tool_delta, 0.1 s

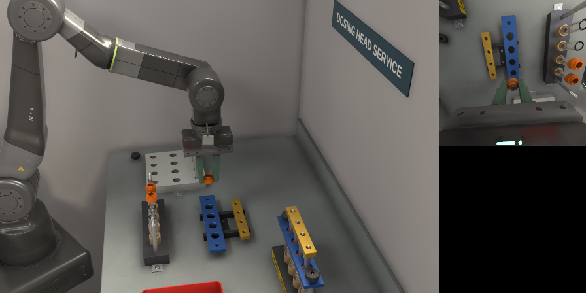R -40 692 1022, 0 100 0, -99 0 -15, 24. Camera 809, -1 51 86, 100 2 0

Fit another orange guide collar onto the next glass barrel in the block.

R524548488500500500476
